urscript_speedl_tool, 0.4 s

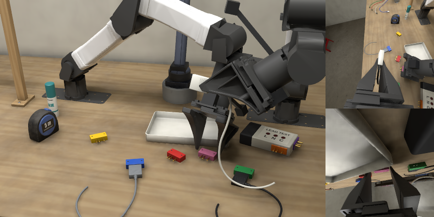R 92 537 819, -34 80 -49, 84 3 -54, 51. L 72 326 705, -78 61 11, 38 33 87, 10. Camera 554, -1 47 88, 100 2 0

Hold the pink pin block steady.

speedl(in_tool([0.001, 0.001, 0.006, -0.01, 0.00, 0.01]), a=5) # right
rq_move(82) # right
speedl(in_tool([0.000, 0.000, 0.000, 0.00, 0.00, 0.00]), a=5) # left
rq_move(237) # left
